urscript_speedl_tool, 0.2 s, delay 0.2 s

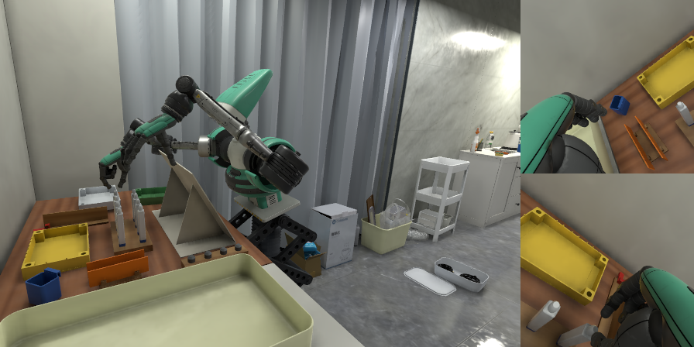R -502 309 955, -1 100 0, -87 -1 -49, 9, tips 15 29 123, 16 62 124, 7 43 73, -10 40 65, -21 39 59. L -287 175 743, 0 100 0, 86 0 50, 96, tips 15 12 123, 21 -106 124, 4 -106 125, -13 -107 122, -28 -104 102. Base. Camera 479, 1 25 97, 100 -4 0

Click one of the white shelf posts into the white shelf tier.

speedl(in_tool([-0.001, -0.007, 0.052, 0.00, 0.00, 0.04]), a=5) # right
rq_move(210) # right
set_thumb([0.000, 0.000, 0.000]) # right
set_index([0.000, 0.000, 0.000]) # right
set_middle([0.000, 0.000, 0.000]) # right
set_ring([0.000, 0.000, 0.000]) # right
set_little([0.000, 0.000, 0.000]) # right
speedl(in_tool([0.000, 0.000, 0.000, 0.00, 0.00, 0.00]), a=5) # left
rq_move(0) # left
set_thumb([0.000, 0.000, 0.000]) # left
set_index([0.000, 0.000, 0.000]) # left
set_middle([0.000, 0.000, 0.000]) # left
set_ring([0.000, 0.000, 0.000]) # left
set_little([0.000, 0.000, 0.000]) # left
set_base([0.000, 0.000, 0.00])
